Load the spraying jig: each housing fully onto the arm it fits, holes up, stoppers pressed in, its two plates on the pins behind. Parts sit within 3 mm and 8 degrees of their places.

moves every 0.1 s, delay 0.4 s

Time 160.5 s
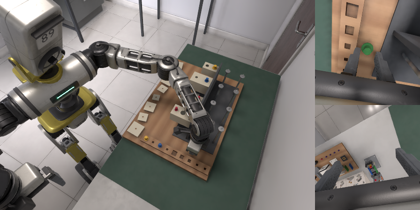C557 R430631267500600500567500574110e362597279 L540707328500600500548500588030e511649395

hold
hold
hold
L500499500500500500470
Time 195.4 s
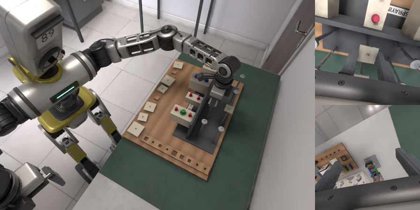C557 R430631267500600500567500574110e362597279 L562679371499600500548500588035e512633422

hold
L500499500
hold
L500494500
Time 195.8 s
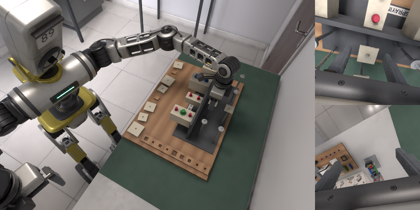C557 R430631267500600500567500574110e362597279 L562679371499600500548500588064e512633422

L500485500
L490483504
L471491513501499501500
L456498521501497502500e492501543
L449500522501497503500e489503544
L445501519502497504500
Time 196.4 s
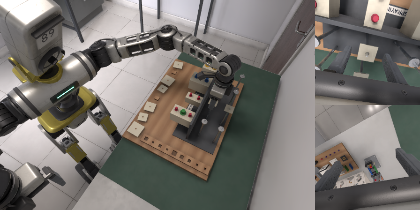C557 R430631267500600500567500574110e362597279 L561675371499600500548500588064e512632423

L443502516502497504500
L444507513501497504500
L445516511501496504500
L449525509502496505500
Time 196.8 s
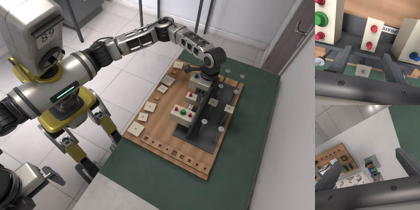C557 R430630267500600500567500574110e362597279 L543674380497600502545500589064e507633441

L454534507502497505500
L457540505501497504500
L460543504501497504500
L463542503501497504500
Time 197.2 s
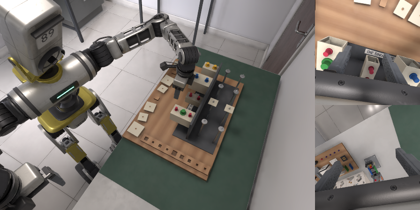C557 R430630267500600500567500574110e362597279 L519679385492600503540500592064e503639452

L467539503501497503500
L475533502501498503500
L484525502e500501498
L492516501
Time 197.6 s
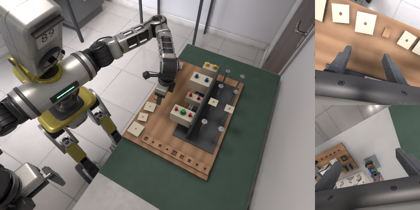C557 R430630267500600500567500574110e362597279 L501696387487599505536500593064e501644456

L497506500
hold
hold
L500507500500499500500
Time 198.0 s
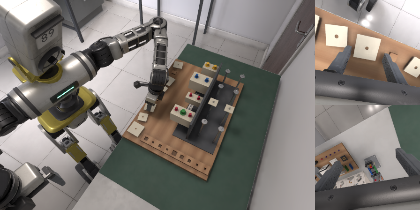C557 R430630267500600500567500574110e362596279 L492709388483598506534500594064e501645456

L500514500
L500511500
hold
hold
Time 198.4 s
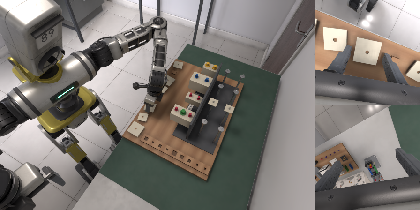C557 R430631267500600500567500574110e362596279 L491710388483598506534500594064e501646456

hold
L500500500500500500483
hold
hold
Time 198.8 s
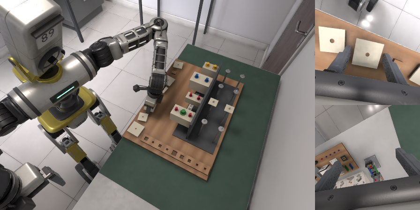C557 R430631267500600500567500574110e362596279 L491714388483598506533500594064e502646456

hold
L500496500
L500488500500500500493
L505478496500500500504
L513469490500501500500
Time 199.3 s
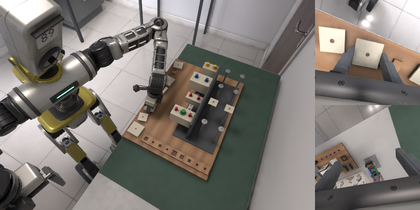C557 R430631267500600500567500574110e362596279 L491714388483598506533500594052e502646456

L519463485500503500500
L522459482500503500500
L523456481500503500500
L524456481500503500500e508479479
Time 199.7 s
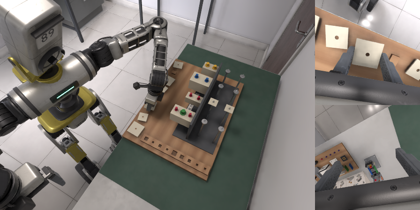C557 R430630267500600500567500574110e362596279 L494705386484598506534500594052e502644455

L525458481500503500500
L526460480500503500500
L530466477
L536474474500502499500
